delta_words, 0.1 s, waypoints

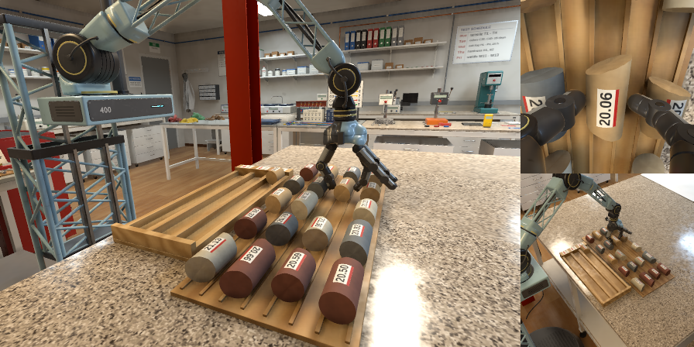R 232 250 776, 4 100 -2, 90 -5 -43, 46, tips 0 -36 176, 30 123 159, 0 34 178, -30 123 159. Base. Camera 301, -1 27 96, 100 3 0

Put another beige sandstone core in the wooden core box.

R right 0 tipaway 0 close 5t500501500i500502498m500495500r500502498 B500500500
